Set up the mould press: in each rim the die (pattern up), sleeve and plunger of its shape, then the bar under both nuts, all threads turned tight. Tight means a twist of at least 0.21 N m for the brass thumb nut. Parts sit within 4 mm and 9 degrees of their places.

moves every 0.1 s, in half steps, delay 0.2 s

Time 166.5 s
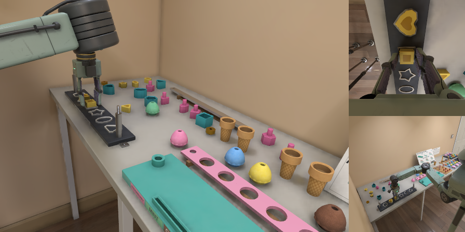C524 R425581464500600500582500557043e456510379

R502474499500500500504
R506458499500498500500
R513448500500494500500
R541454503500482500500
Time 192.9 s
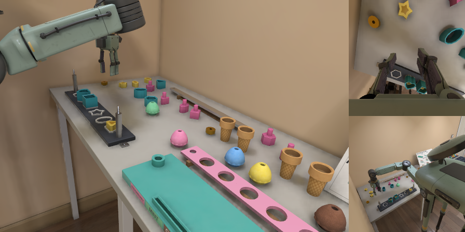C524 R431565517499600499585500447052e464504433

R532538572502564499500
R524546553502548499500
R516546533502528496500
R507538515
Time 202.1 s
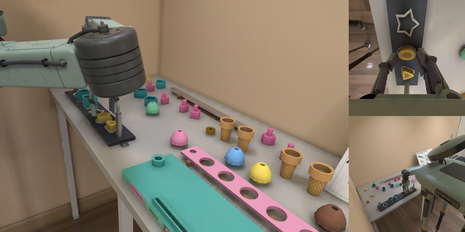C524 R445575435499600500582500557048e474519349

R608468531
R618478536
R622484539499502498500
R622488539e516504540
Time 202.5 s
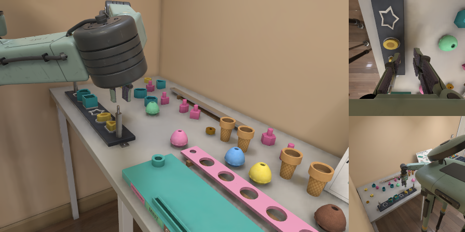C524 R461566440499600500582501557032e474516351

R623490538e516506544
R626494538
R625498539
R622502539
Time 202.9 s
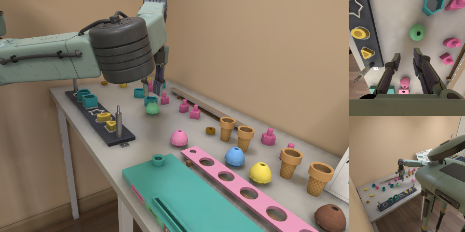C524 R486563447498600500583501556032e477517359

R615510536501502497500
R603520532
R577532524
R550542516
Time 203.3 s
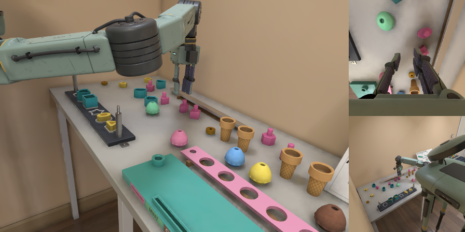C524 R511563455498600500583502555032e480517372

R524540508
R507528503
R501514502
R500506500
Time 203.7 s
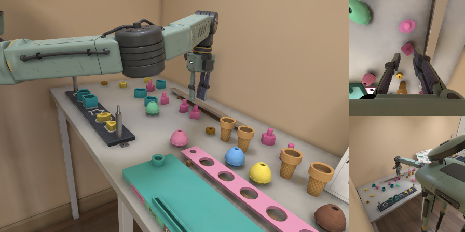C524 R523570459498600500583502555032e482520380

hold
hold
hold
R500516500
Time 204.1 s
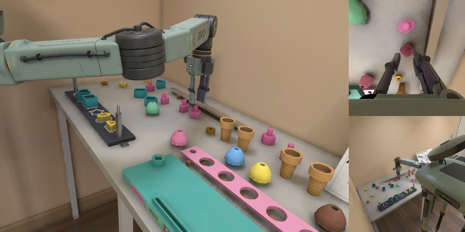C524 R523572459499600500583501555032e482521379

R500530500
R500532500
R499524503
R498514501
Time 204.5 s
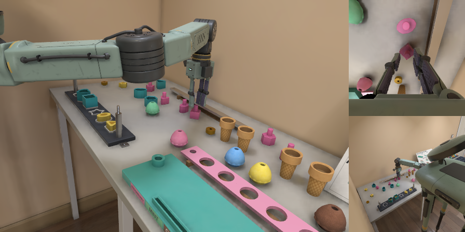C524 R523576459499600500583501555032e482523379

R500508500
hold
R500502500
R500500500500500500468
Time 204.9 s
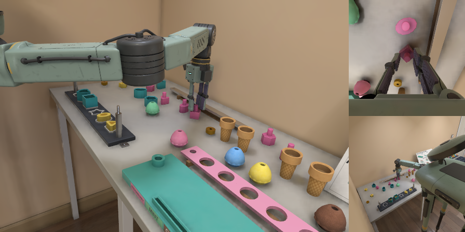C524 R523578459499600500583501555032e482524379

R500500500
R500500500
hold
hold
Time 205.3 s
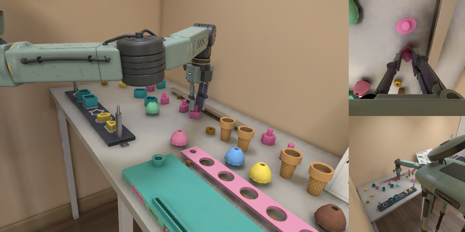C524 R523579459499600500583501555022e482525379

hold
hold
hold
hold
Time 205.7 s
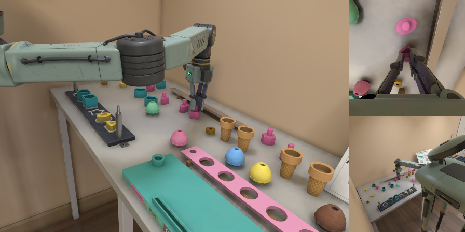C524 R523579459499600500583501555014e482525379

hold
R500486500
R497470499
R484448501500504500500
